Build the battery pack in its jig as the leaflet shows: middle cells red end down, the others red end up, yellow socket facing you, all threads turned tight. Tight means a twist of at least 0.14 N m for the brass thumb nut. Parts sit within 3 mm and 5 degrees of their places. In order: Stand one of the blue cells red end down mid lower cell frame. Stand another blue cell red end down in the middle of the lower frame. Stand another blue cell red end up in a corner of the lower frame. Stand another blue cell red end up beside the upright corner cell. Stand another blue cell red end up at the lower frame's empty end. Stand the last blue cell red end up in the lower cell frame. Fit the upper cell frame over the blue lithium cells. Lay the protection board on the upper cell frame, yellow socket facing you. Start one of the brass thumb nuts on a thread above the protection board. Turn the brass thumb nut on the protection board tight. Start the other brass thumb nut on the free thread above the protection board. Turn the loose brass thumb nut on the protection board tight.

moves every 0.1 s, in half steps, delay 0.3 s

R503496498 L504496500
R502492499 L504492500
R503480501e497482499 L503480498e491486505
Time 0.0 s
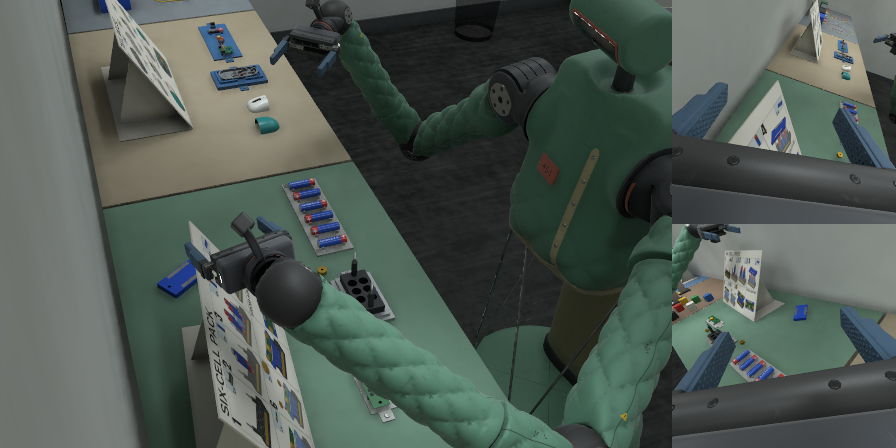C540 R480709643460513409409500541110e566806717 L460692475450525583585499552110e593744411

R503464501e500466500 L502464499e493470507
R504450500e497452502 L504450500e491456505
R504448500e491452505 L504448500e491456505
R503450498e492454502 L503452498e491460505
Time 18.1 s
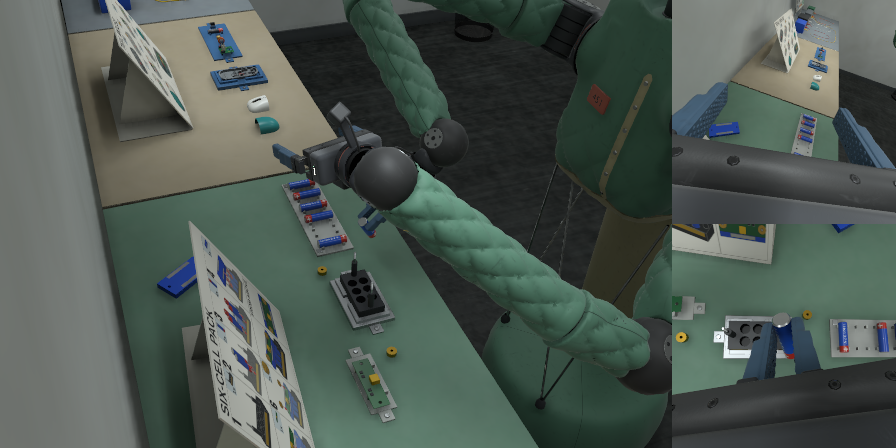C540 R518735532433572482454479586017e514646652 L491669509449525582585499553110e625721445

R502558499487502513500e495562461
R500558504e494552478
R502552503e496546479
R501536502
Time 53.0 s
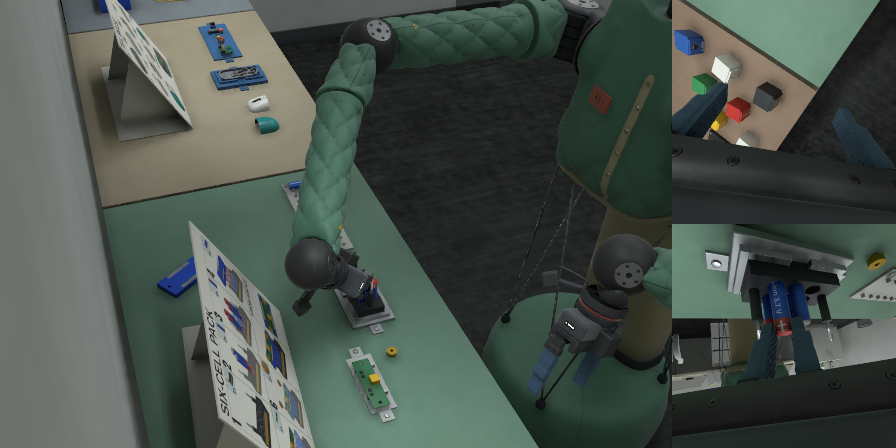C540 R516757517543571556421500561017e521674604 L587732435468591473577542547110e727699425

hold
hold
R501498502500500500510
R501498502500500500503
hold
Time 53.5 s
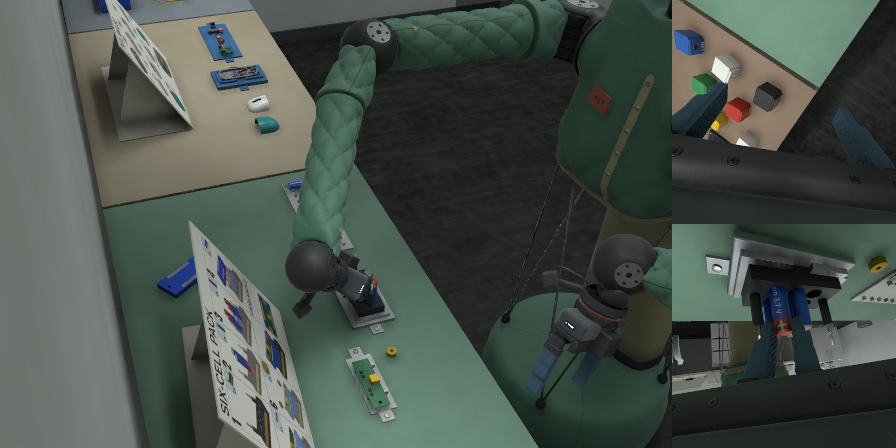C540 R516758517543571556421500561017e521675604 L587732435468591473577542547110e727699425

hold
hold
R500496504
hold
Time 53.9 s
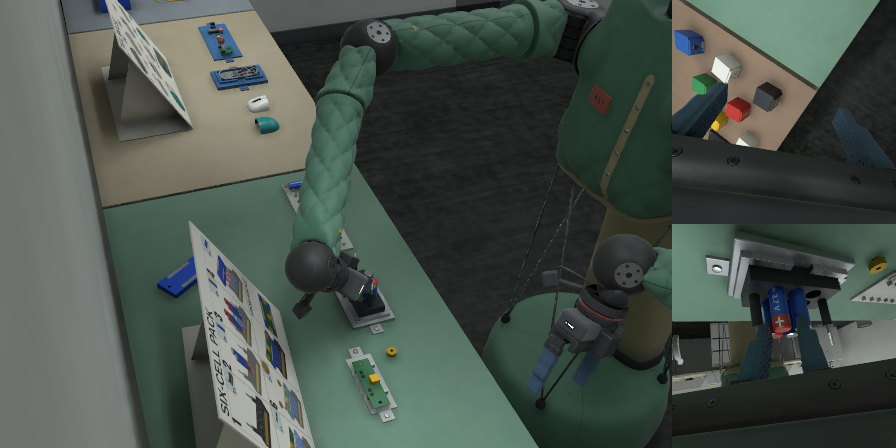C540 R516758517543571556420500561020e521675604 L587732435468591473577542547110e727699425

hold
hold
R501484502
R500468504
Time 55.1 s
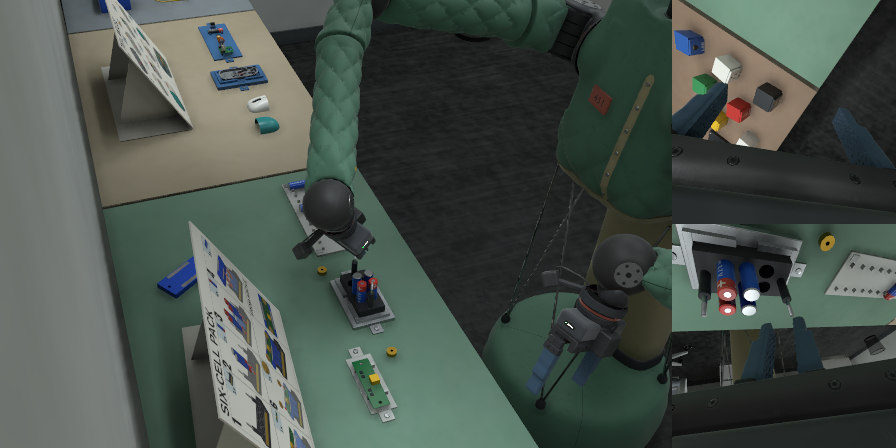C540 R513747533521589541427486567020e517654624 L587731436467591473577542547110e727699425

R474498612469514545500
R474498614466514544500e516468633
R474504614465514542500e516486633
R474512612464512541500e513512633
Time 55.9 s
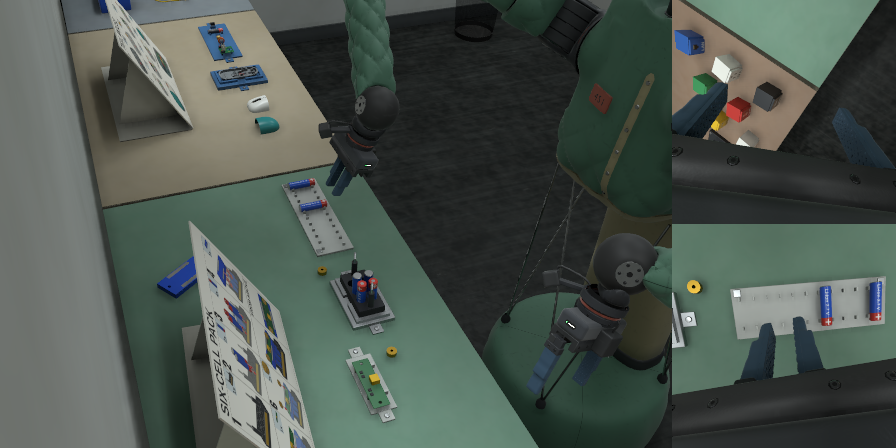C540 R502748579461592498456483588020e521634690 L587731436467590473577542547110e727699425

R490546541478506521500e495640585
R494548525486502516500e495622550
R497538511494502509500e494586525
R499522505498500504500e496550509
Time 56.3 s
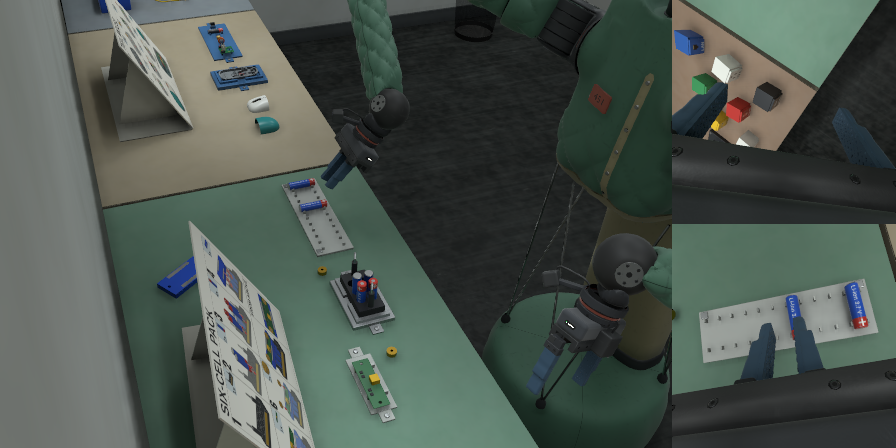C540 R498758597438575479466498594020e522655719 L587732436468591473577542547110e727700425

Re496518498
R501500502
hold
hold
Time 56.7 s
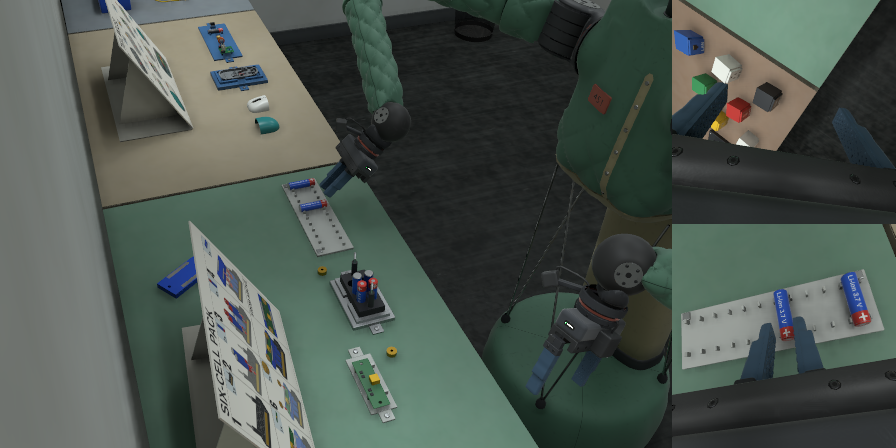C540 R497765600434571477467500594020e522674727 L587732436468591473577542547110e727700425

hold
hold
hold
R500498500
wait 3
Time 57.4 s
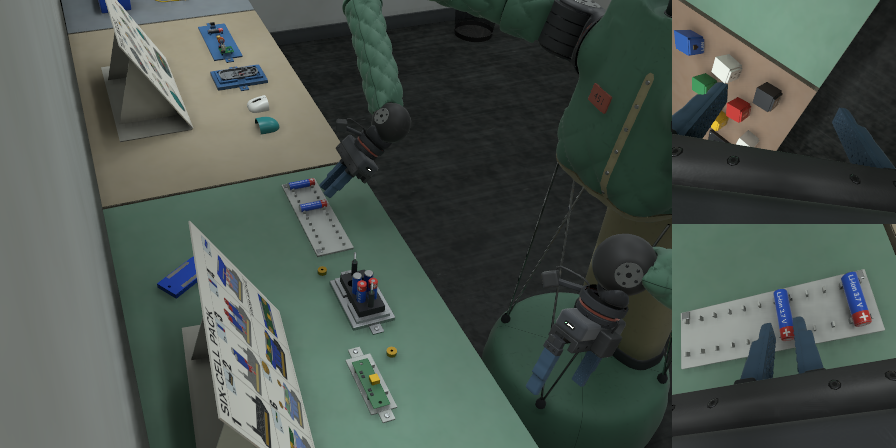C540 R497765599433571476466500594020e522674727 L587732436468591473577542547110e727699425

R502510503500500500504e496526498
R502524503e496548500
R500530504e495538499
R499526503e493520493
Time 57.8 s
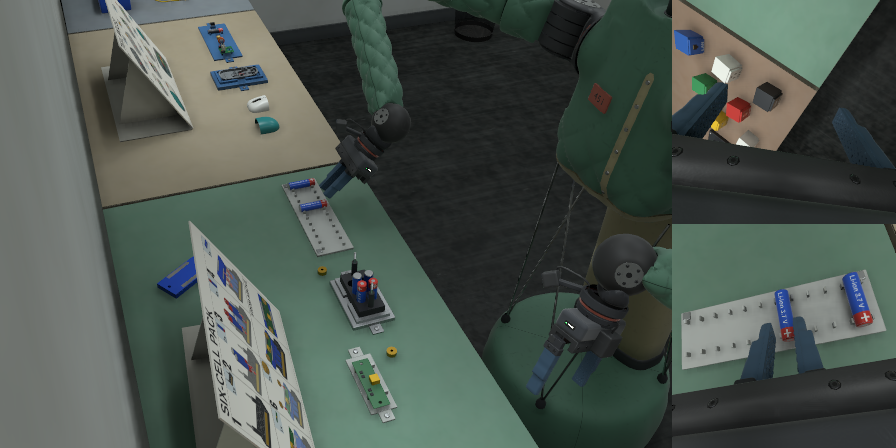C540 R497765599434571476466500594020e522674727 L587732435468591473577542547110e727699425

R501520502e493514493
R501514502e494510490
R501506502e495506491
Re496502493
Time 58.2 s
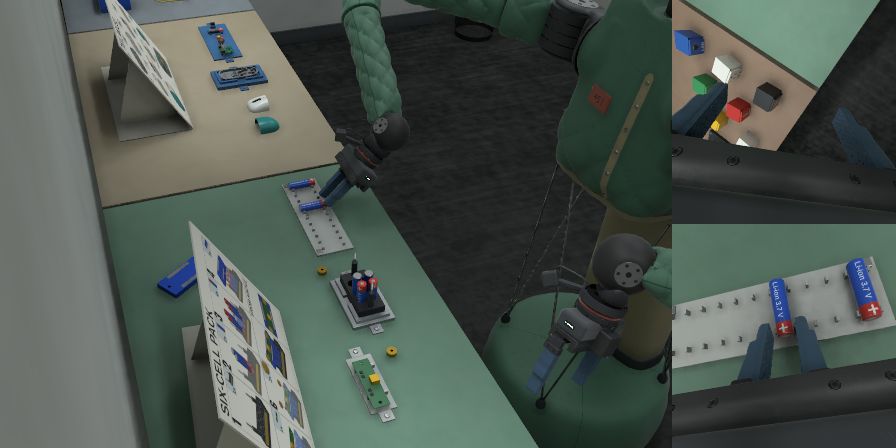C540 R497772599434571477466500594024e522682728 L587732436468591473577542547110e727700425

hold
hold
R501498502498500501476
hold
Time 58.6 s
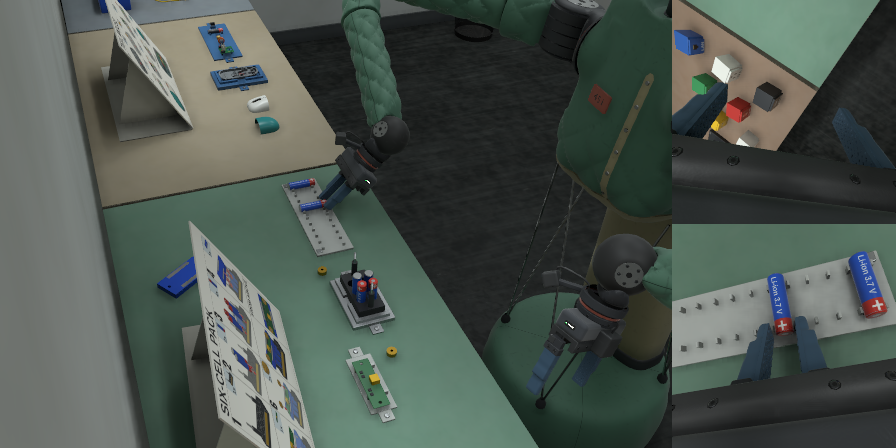C540 R497773599434571477466500594024e521683727 L587732435468591473577542547110e727700425

hold
R501498502
hold
hold
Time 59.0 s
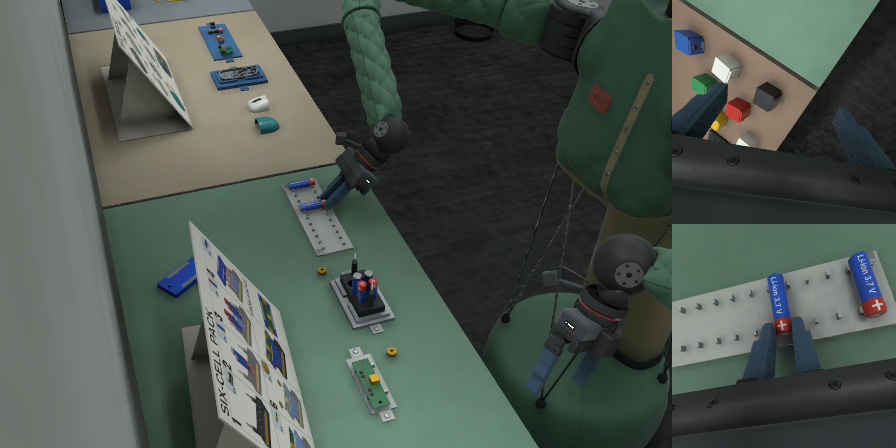C540 R497773599433571476467500594018e521683727 L587732436468591473577542547110e727700425

R501484502
R501464502499500498500
R502438499498500497500e506468506
R505414492495502491500e509458506
R509396480489508478500e509452506
R511390465484512465500e506448499
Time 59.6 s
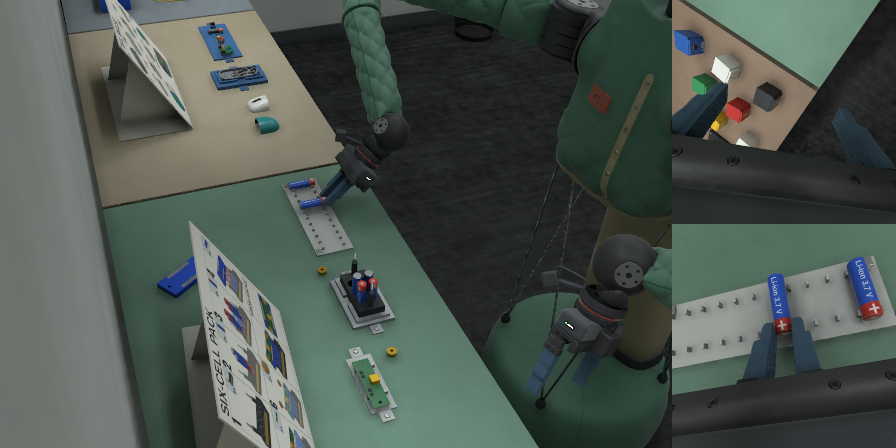C540 R497770599434571476467500594017e522682729 L587732435468591473577542547110e727700425

R517394443479516454500e495450477
R522410425478520448500e484462454
R529428410476524442500e475466436
R531448401479526438500
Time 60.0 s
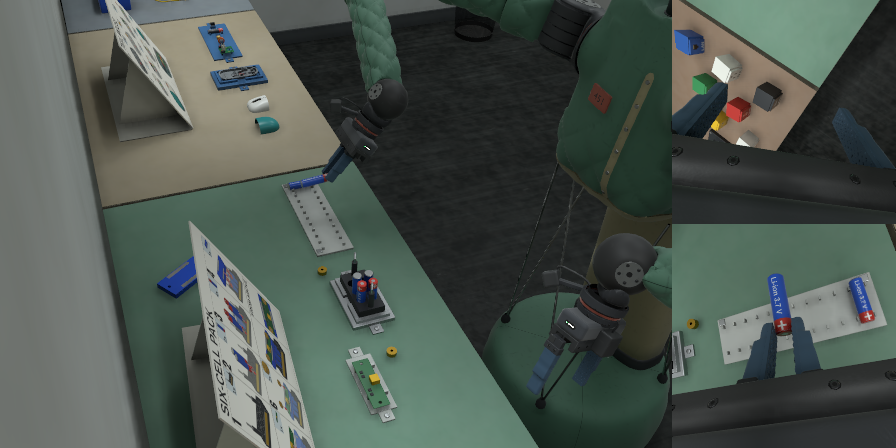C540 R499749595444578473472513595017e525671731 L587731436467591473577542547110e727699425

R534466395481528434500
R534486395483528433500e461518409
R534498395486530431500e462530406
R534502395491530431500e462542404
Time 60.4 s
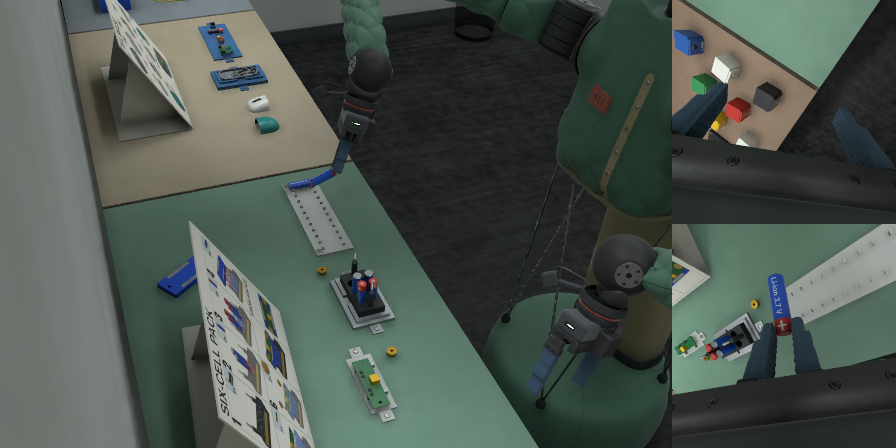C540 R504735578470590467496533594017e520664719 L587732435468591473577542547110e727700425

R535508397495528430500e465554400
R532512403499526433500
R528520415503524432500
R525530429504522434500
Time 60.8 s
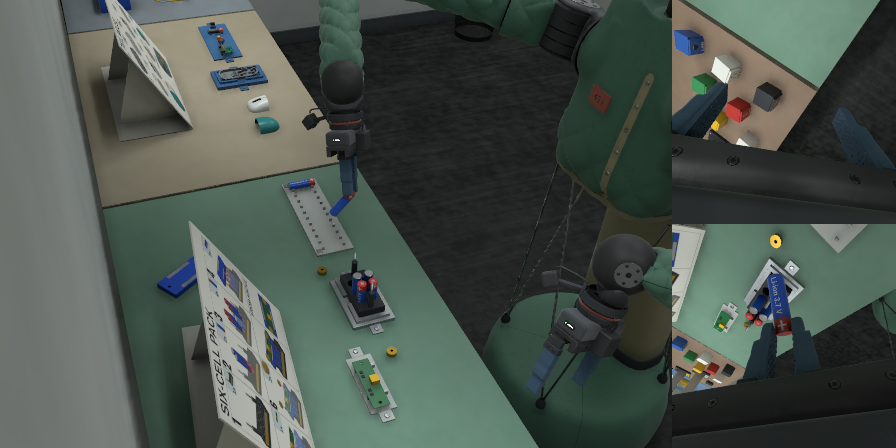C540 R512732552514590459539534586017e513668701 L587732435468591473577542547110e727699425

R515548460502514457500
R506564487500506481500
R501560502
R502548503
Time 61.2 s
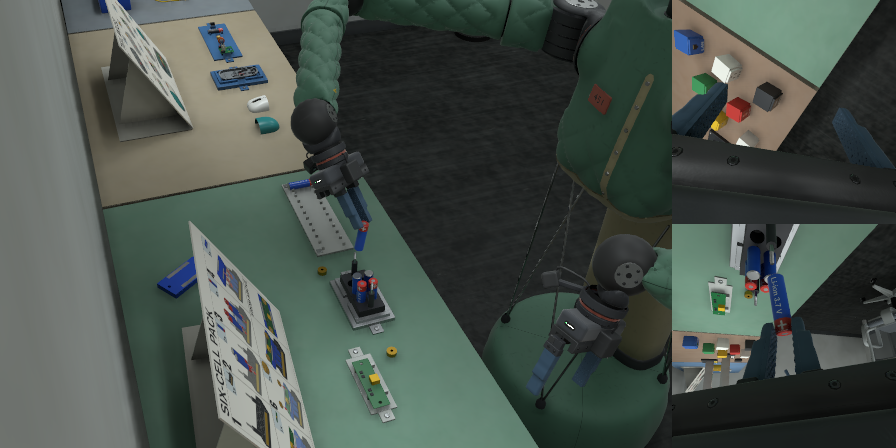C540 R517736533548575454564505576017e507682683 L587732435468591473577542547110e727699425

R502532503
R501520502
hold
hold
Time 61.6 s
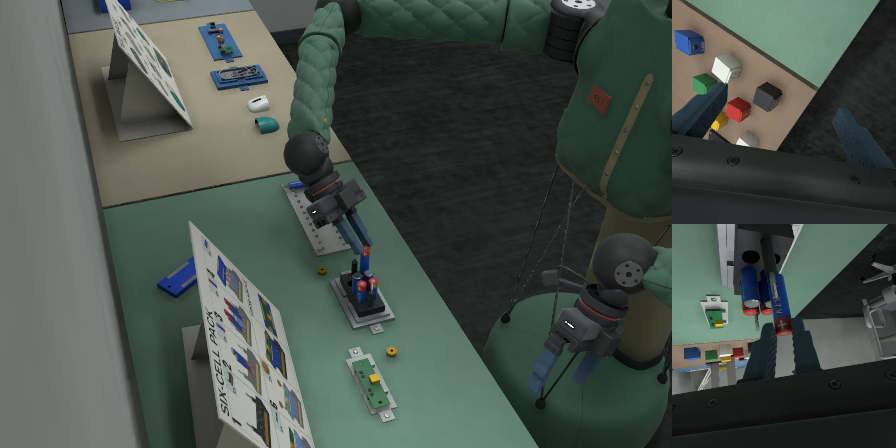C540 R518749531553570453566500575017e507691681 L587731436467591473577542547110e728699425

hold
hold
hold
hold
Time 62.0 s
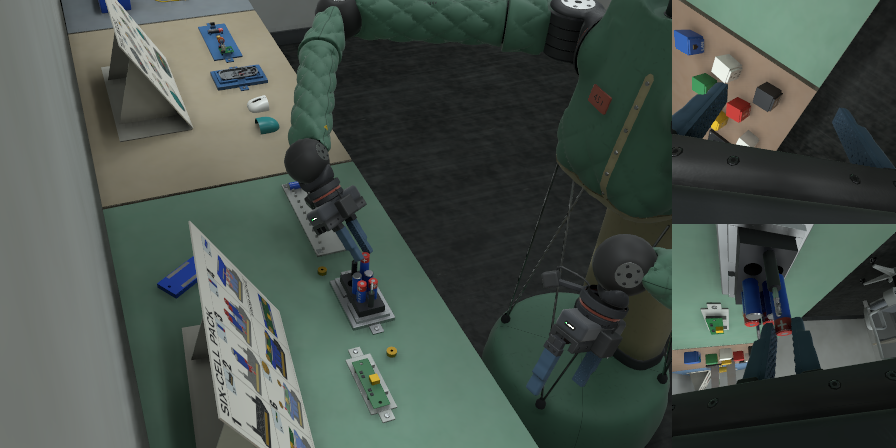C540 R518752530553571453566500575017e506692681 L587732435468591473577542547110e728699425

R500498504
hold
R502496503
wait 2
R501498502
R501502502
R501504502
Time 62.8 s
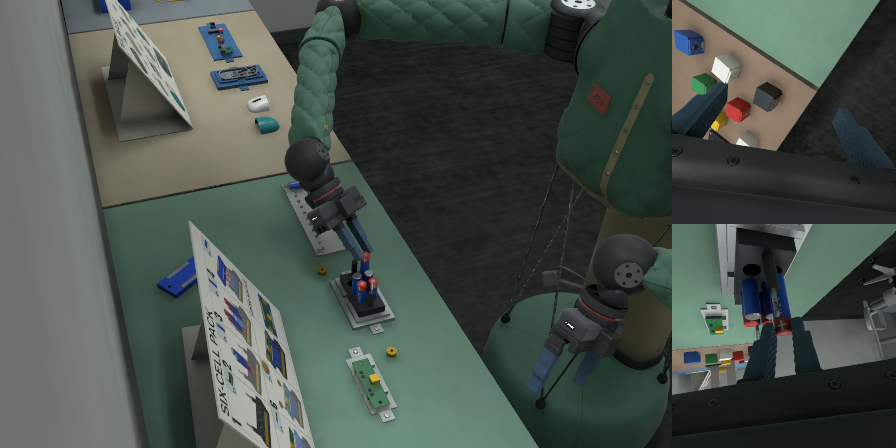C540 R518752531553571453566500575017e507692681 L587732435468591473577542547110e727699425

R501504502
R501502502
R501502502
R501504502
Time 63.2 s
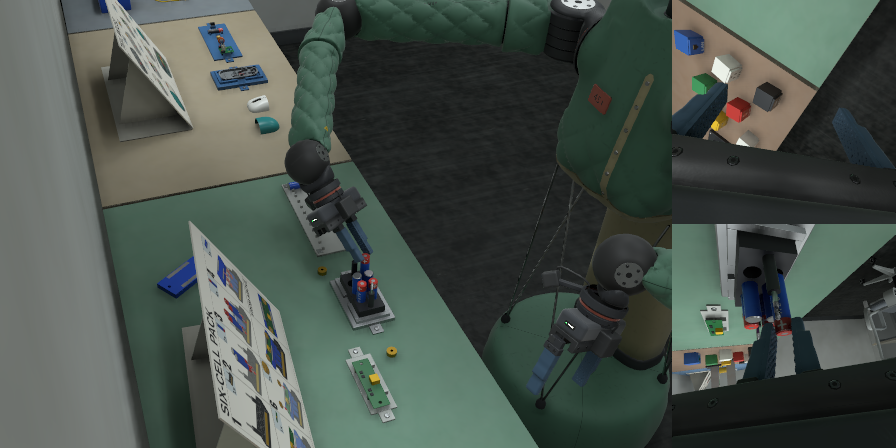C540 R518753530553571453566500575017e507693681 L587732435468591473577542547110e727699425

R501506502
R501508502
R502508503
R502508503
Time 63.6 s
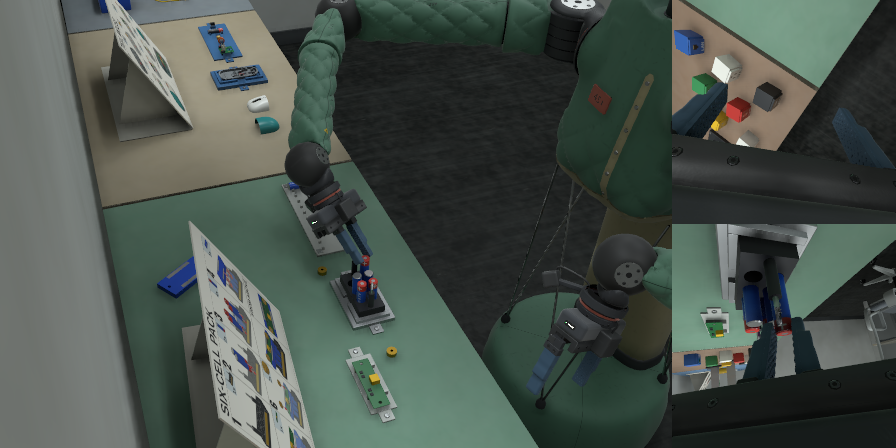C540 R518755530553571453566500575017e506694680 L587732436468591473577542547110e727699425

R501508502
R501508502
R501508502
R501506502
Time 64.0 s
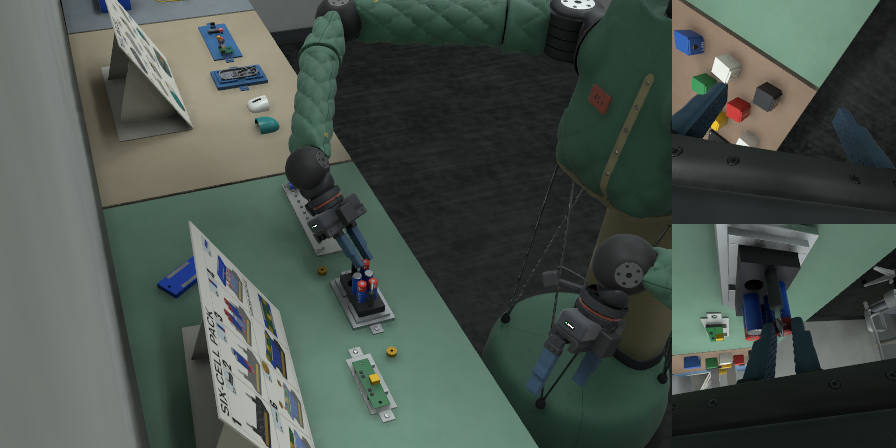C540 R518757530553571453566500575017e507695680 L587732435468591473577542547110e727699425

hold
hold
hold
R500498504500500500510
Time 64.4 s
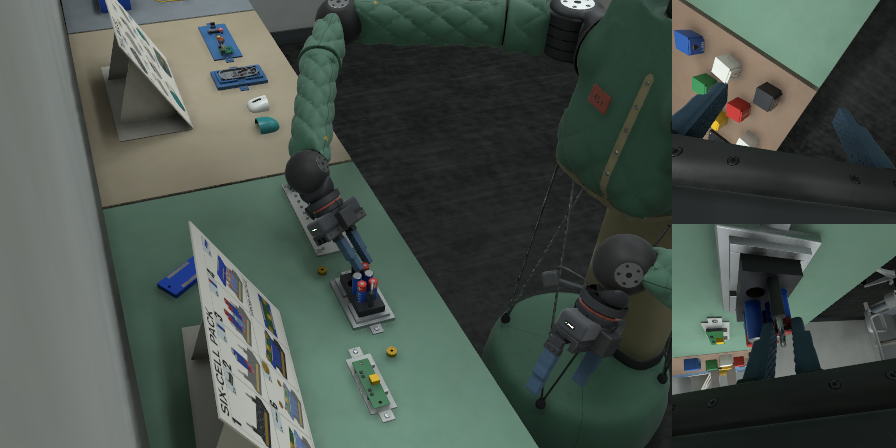C540 R518759530553571453566500575017e506696680 L587732435468591473577542547110e727699425

R500498504500500500503
hold
hold
R501496502
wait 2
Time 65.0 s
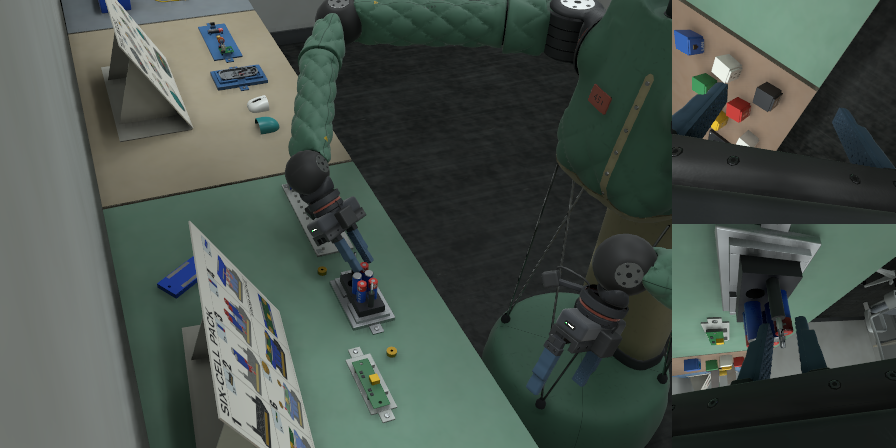C540 R518759531553571453566500575020e507696680 L587732435468591473577542547110e727699425

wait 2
R501482502
R500464504499500503500
R495452522498496515500
R488448545497490530500
R476458580496482547500e510438555
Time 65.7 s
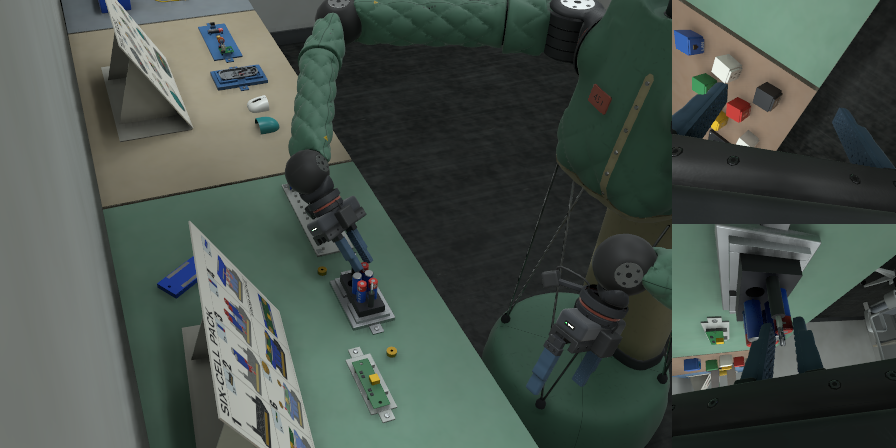C540 R518758530553571453566500575020e506695680 L587732435468591473577542547110e727699425

R465472612497474560500e518438580
R460484630501472563500e526448597
R458490635504472561500e532462598
R457492634507472557500e536472598
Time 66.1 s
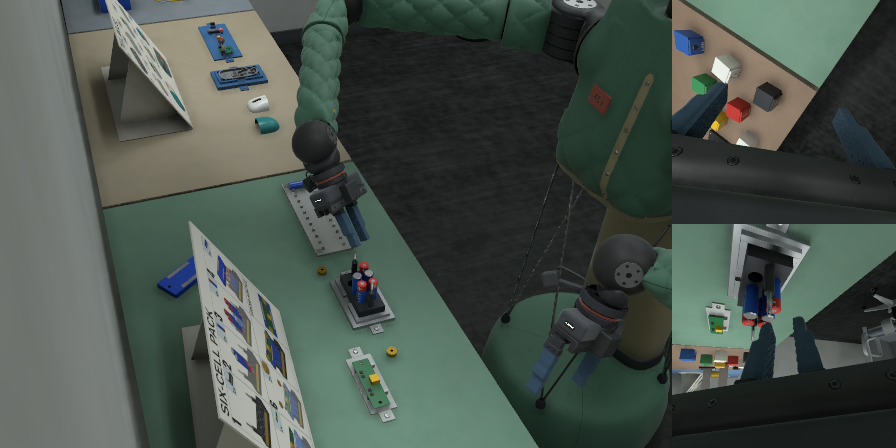C540 R515749540540580455559515580020e508684690 L587732435467591473577542547110e728699425

R457498636511470557500e540478597
R458502638514470557500e545490597
R458506635515470556500e548502595
R457516634520470556500e550510589
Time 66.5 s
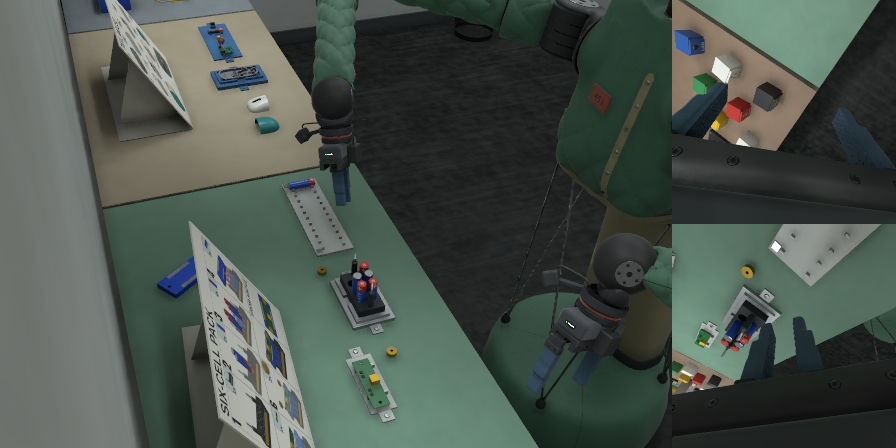C540 R508746565512591461533533588020e516674714 L587731436467590473577542547110e728699425

R460528630523472554500e550524586
R463540616525474553500e545530573
R471550595525476548500e534530552
R482556563519482535500e516530523
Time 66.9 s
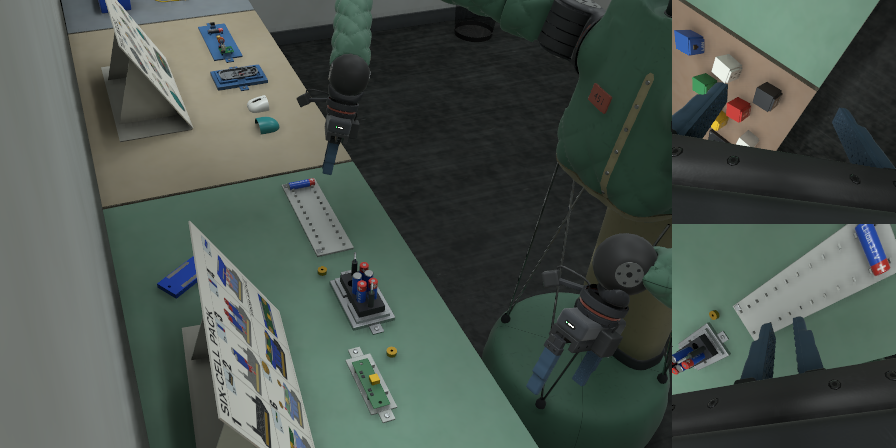C540 R497748598476593471493528596020e528674737 L587731436467591473577542547110e728699425

R488558538514490522500e501522506
R496540516506496510500e493516493
R501524506e491508489
R502510503501500502500
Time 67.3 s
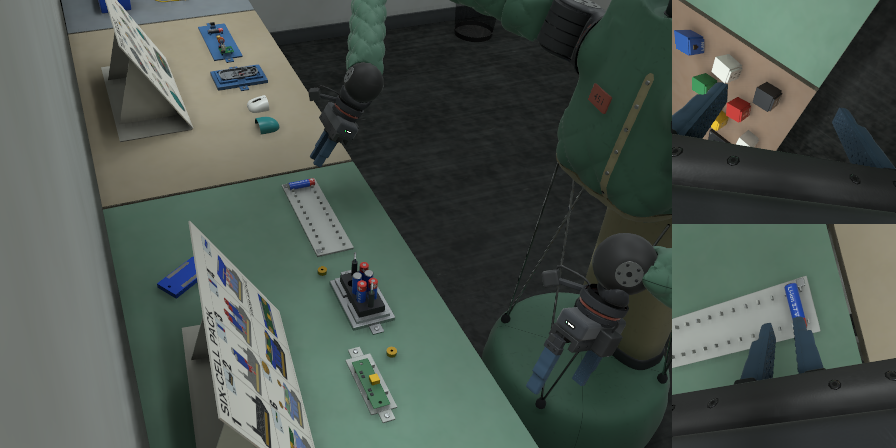C540 R491759619449584480470505595020e537681751 L587731436468591473577542547110e727700425

hold
hold
hold
hold
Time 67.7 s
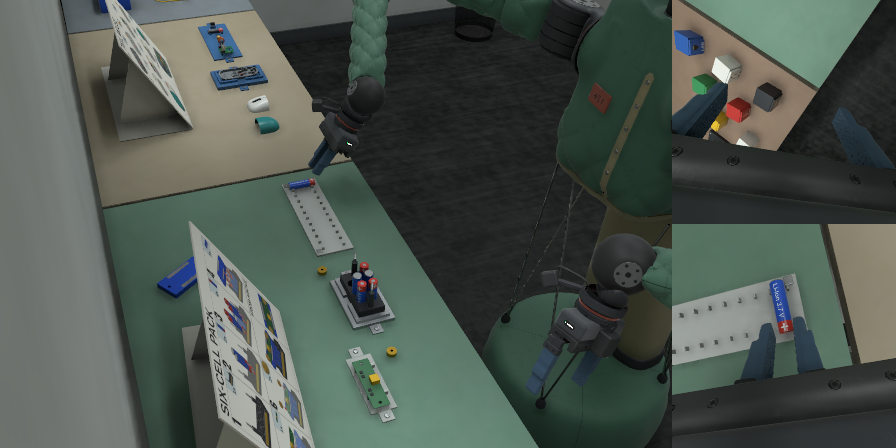C540 R490765621446582481468500595020e537682751 L587732436468591473577542547110e727699425

hold
R502498499
hold
R500498500
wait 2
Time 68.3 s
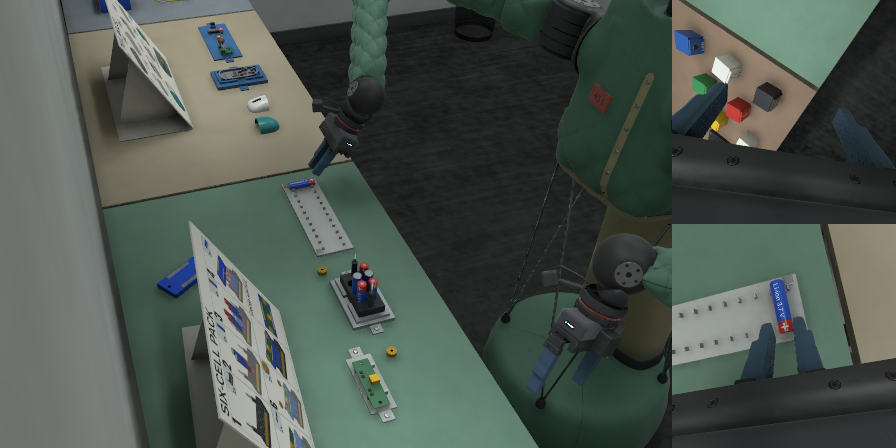C540 R490765620445582481468500595020e537683751 L587732436468591473577542547110e727699425

hold
R503510501500500500504
R503524501500498500500
R501530502
R500526500500498500500
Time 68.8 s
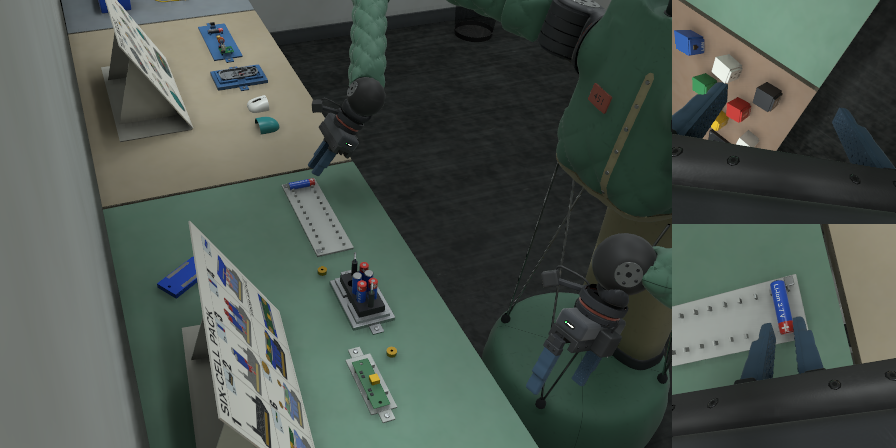C540 R490765620445582481468500595020e537682750 L587732436468591473577542547110e727699425

R501520502
R501514502
R501506502
hold
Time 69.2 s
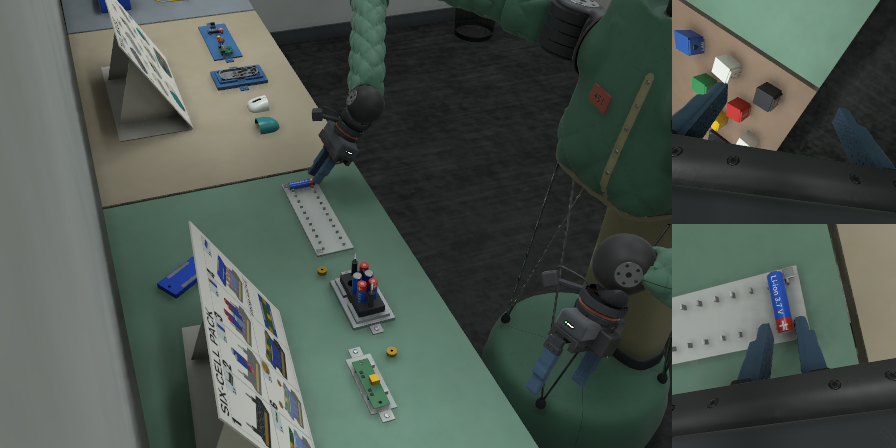C540 R490771620446582481467500594024e536685749 L587732436468591473577542547110e727699425

hold
R501498502500500500476
hold
hold
hold
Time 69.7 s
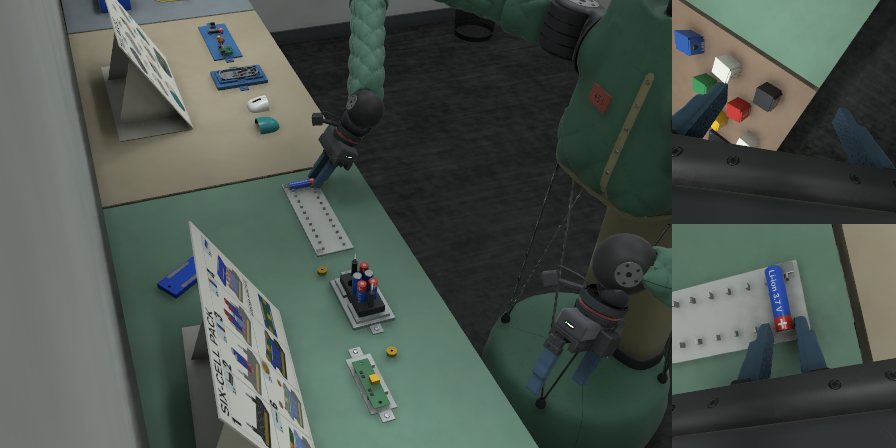C540 R490774620446582481466500594024e535686749 L587731436468591473577542547110e727699425

hold
hold
R501480502
R502460499499500498500e501486502
R502432496500500496500e502474499
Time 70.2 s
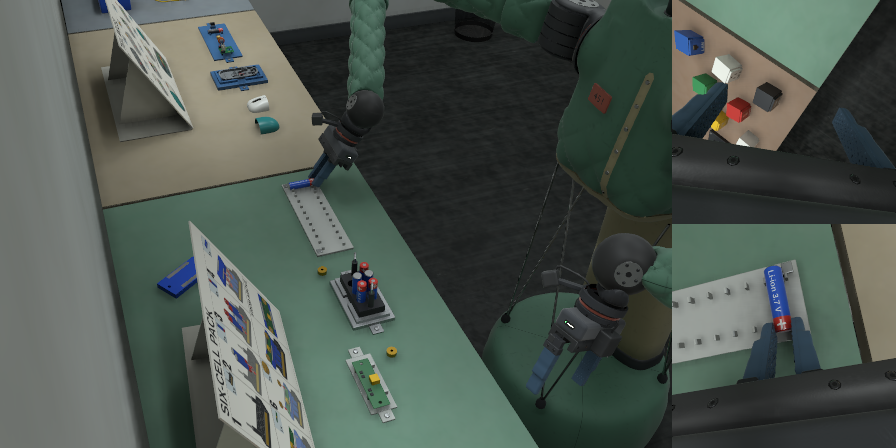C540 R490774620446582481467500594017e535686749 L587731436468591473577542547110e727699425

R504406488499502491500e500466496
R509390469495506477500e488452477
R515386448494508464500e475444459
R520396422495510454500e456440428
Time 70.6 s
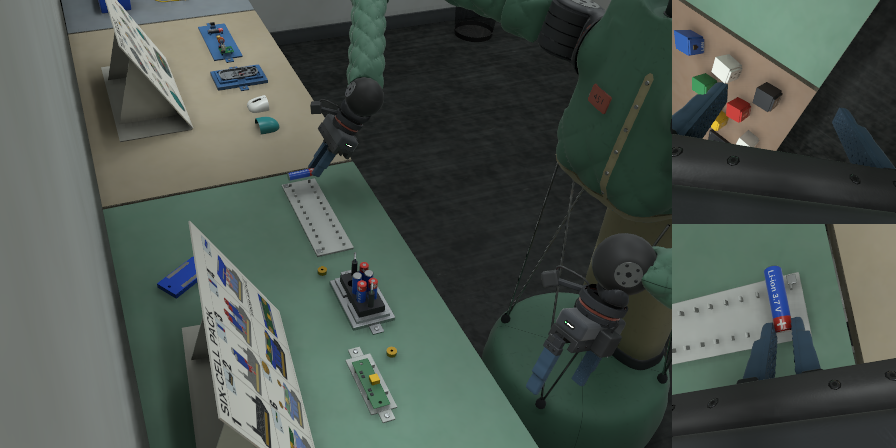C540 R490763619448583481467501594017e537683750 L587731436468591473577542547110e727700425

R525414403495512449500e444446405
R531430385497512445500e437450386
R533446377498512443500e436464373
R535468373498514443500e438486364
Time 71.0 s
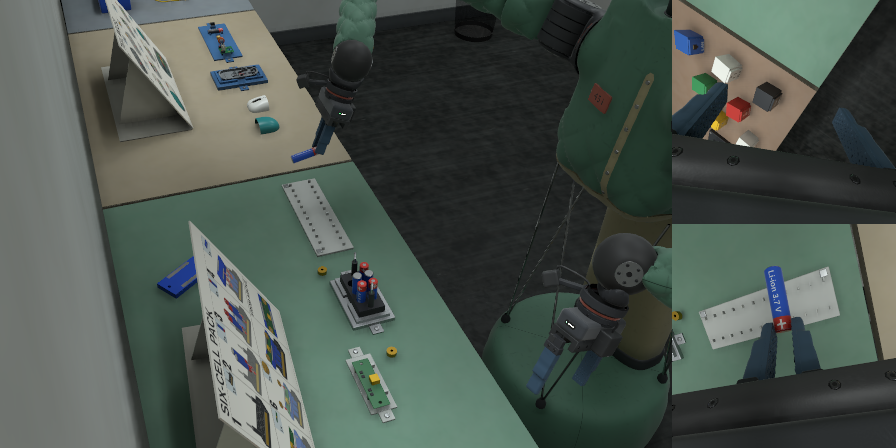C540 R494741606472594480475513596017e533672743 L587732436468591473577542547110e727700425

R536484368499516440500e439504354
R534496371502514442500e446520355
R536500370504514441500e452536351
R536504370506514440500e460550353
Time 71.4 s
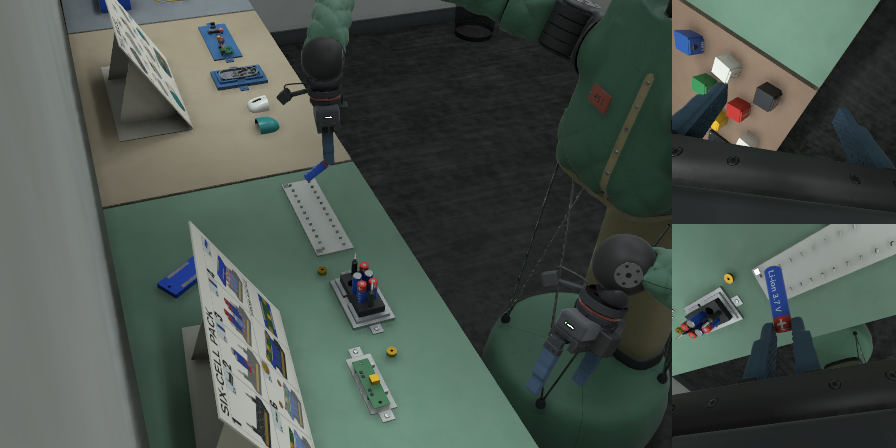C540 R501731578512597479493521597017e520663717 L587732435468591473577542547110e727700425

R533508374508514441500e468562351
R535516378512512434500e475578344
R530524392513512436500
R520548429510508454500
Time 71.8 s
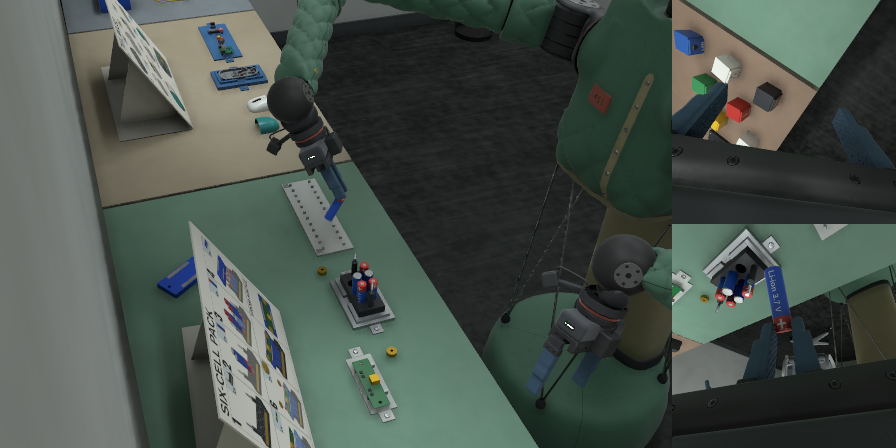C540 R508732549552583480513516598017e509669687 L587732435468591473577542547110e727699425

R510564470504504476500
R504562495
R502552503
R502536503
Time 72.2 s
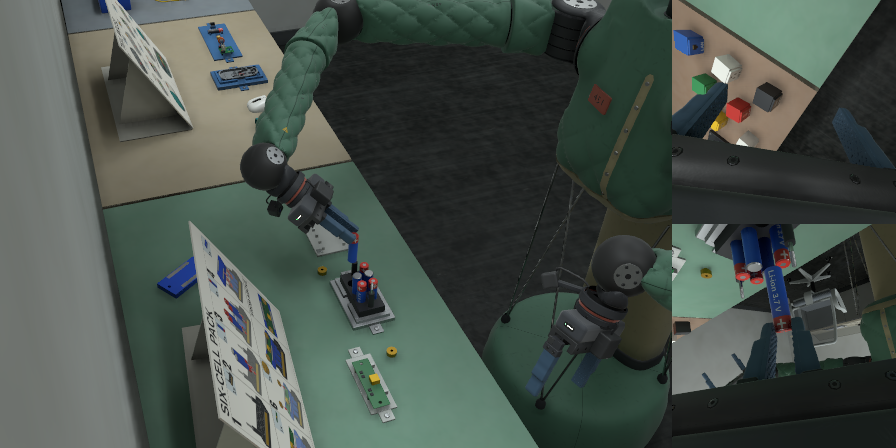C540 R513740529579559482522500597017e506685661 L587732435468591473577542547110e727699425

R501522502
R501508502
hold
hold
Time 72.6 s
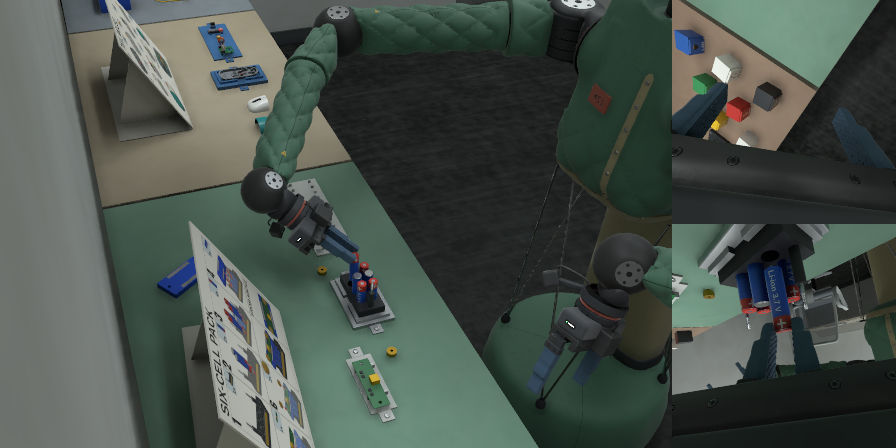C540 R513750528580557481523500597017e506692658 L587731436468591473577542547110e728699425

hold
hold
hold
R500498504
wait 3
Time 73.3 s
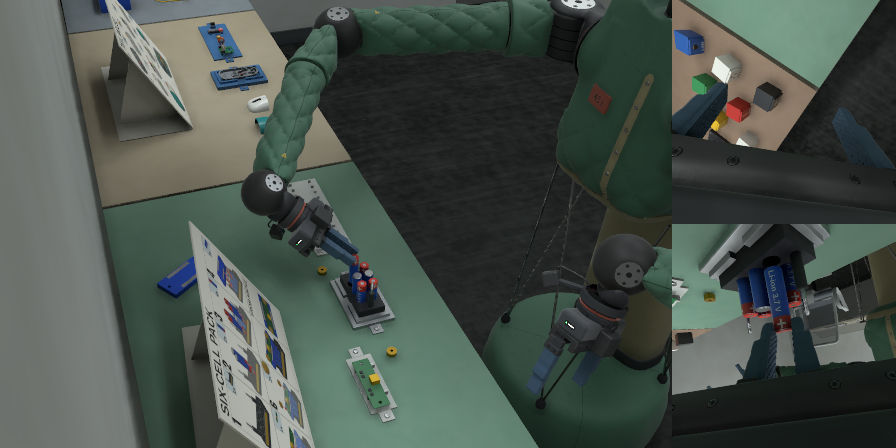C540 R513751528580557481523500597017e506693658 L587732435468591473577542547110e728699425

hold
R501500502
R501502502
R501504502
R501504502
R502504503
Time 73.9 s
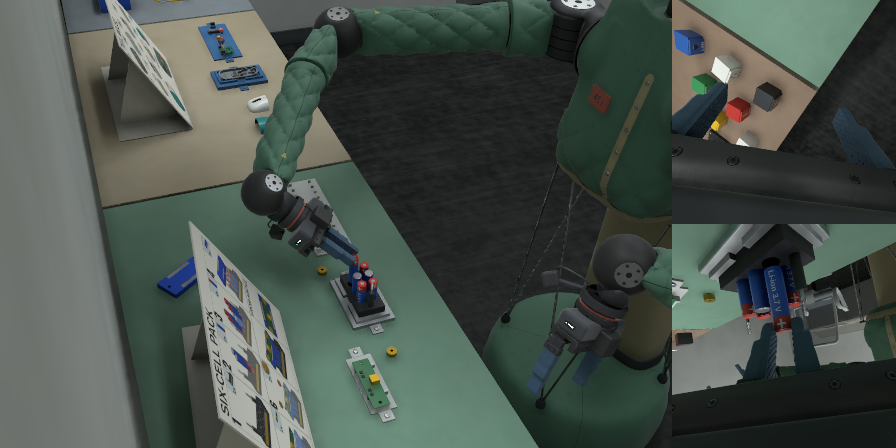C540 R513752528580557481523500597017e506693658 L587732435468591473577542547110e727699425

R502504503
R499504503
R501506502
R501506502
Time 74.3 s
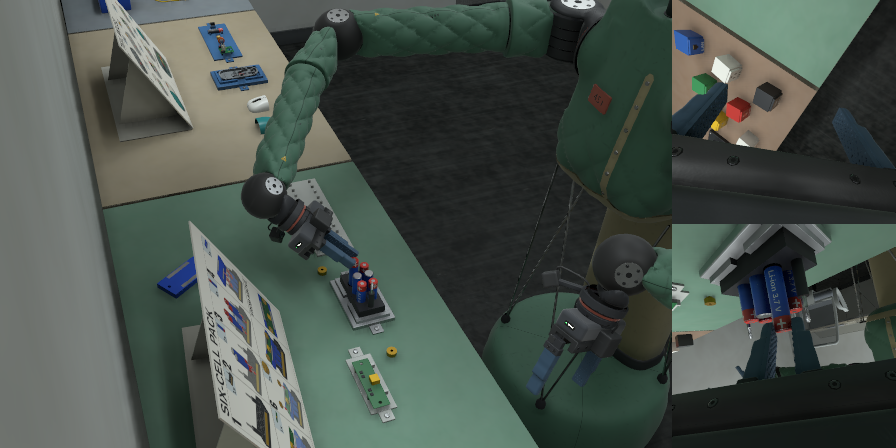C540 R513753528580557481523500597017e506694658 L587732435468591473577542547110e727699425

R501506502
R499504503
R500506504
R502506503
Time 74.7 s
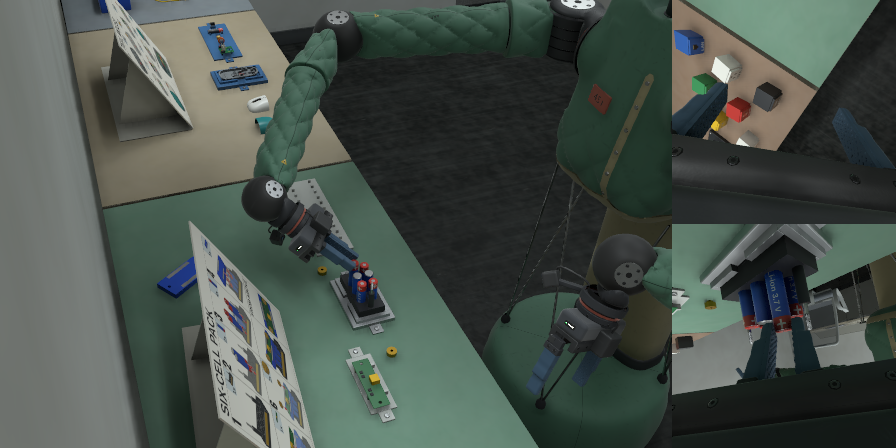C540 R513755528580557481523500597017e506695658 L587732435468591473577542547110e727699425

R501504502
R501500502
hold
hold
